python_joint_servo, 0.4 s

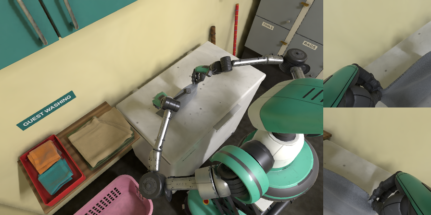R joints 94 51 -87 113 59 -60 67, 537 -84 1007, 4 24 -97, 99 11 7, 0, tips 15 47 121, 23 56 126, 4 54 124, -13 50 122, -28 52 109. L joints 60 53 -47 120 51 -78 54, 519 147 1011, 5 -19 -98, -100 5 -6, 0, tips 17 -52 120, 21 -60 126, 4 -53 124, -12 -51 122, -28 -52 109. Torso joints 261. Base. Camera 11 512 1906, 47 -31 -83, -60 -80 -4
right.servo_j([1.641, 0.895, -1.513, 1.974, 1.038, -1.052, 1.176])
right.gripper.move(0.000)
right.move_thumb(0.015, 0.047, 0.121)
right.move_index(0.023, 0.056, 0.126)
right.move_middle(0.004, 0.054, 0.124)
right.move_ring(-0.013, 0.050, 0.122)
right.move_little(-0.028, 0.052, 0.109)
left.servo_j([1.045, 0.932, -0.818, 2.086, 0.891, -1.356, 0.949])
left.gripper.move(0.000)
left.move_thumb(0.017, -0.052, 0.120)
left.move_index(0.021, -0.060, 0.126)
left.move_middle(0.004, -0.053, 0.124)
left.move_ring(-0.012, -0.051, 0.122)
left.move_little(-0.028, -0.052, 0.109)
torso.move(0.261)
base.move(0.000, 0.000, 0.000)

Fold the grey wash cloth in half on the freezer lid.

right.servo_j([1.623, 0.948, -1.558, 2.075, 0.979, -1.042, 1.250])
right.move_thumb(0.021, 0.079, 0.101)
right.move_index(0.019, 0.032, 0.114)
right.move_middle(0.005, 0.045, 0.120)
left.servo_j([0.967, 0.995, -0.822, 2.184, 0.863, -1.329, 1.004])
left.move_thumb(0.021, -0.079, 0.101)
left.move_index(0.019, -0.035, 0.115)
left.move_middle(0.005, -0.044, 0.120)
